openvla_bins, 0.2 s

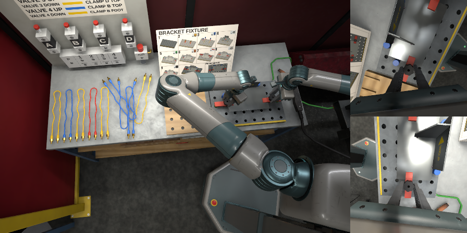R 529 -103 1221, -1 29 96, -1 -96 29, 34. L 281 -81 1210, -2 29 96, 57 79 -23, 35. Base. Camera 1199, 2 -29 -96

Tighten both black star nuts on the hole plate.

128 128 128 127 153 209 0 128 128 128 126 153 209 0 128 128 128
